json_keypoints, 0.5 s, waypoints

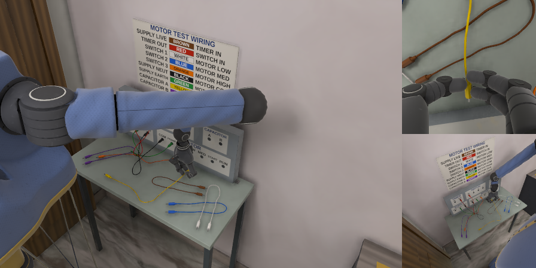R 638 -351 38, 9 -3 -100, 41 91 1, 2, tips 0 -15 158, 15 5 160, -15 13 161. Camera -417 -861 1178, 73 30 -61, 41 -91 3
{"arm": {"points": [627.3, -347.5, 157.0, 633.3, -361.0, 37.5, 642.2, -341.4, 37.6], "thumb": [0.0, -14.9, 158.1], "index": [15.2, 4.8, 159.8], "middle": [-15.2, 13.5, 160.6]}}

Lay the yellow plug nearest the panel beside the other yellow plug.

{"arm": {"points": [626.9, -347.0, 162.0, 632.5, -360.3, 42.5, 640.7, -342.0, 42.5], "thumb": [0.0, -4.9, 153.2], "index": [15.2, -2.7, 155.4], "middle": [-15.2, 3.4, 155.6]}}
